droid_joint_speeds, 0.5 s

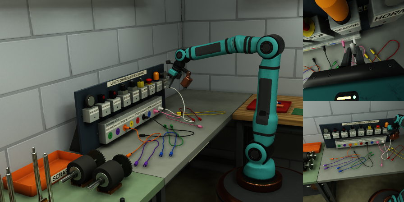R joints -3 -9 110 12 52 166, 662 67 208, 43 19 -88, 21 -97 -10, 14. Camera -695 1761 668, 64 -72 -25, -75 -65 -5

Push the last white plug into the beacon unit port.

[-0.01, 0.03, -0.01, 0.00, -0.01, 0.00, 1.00]
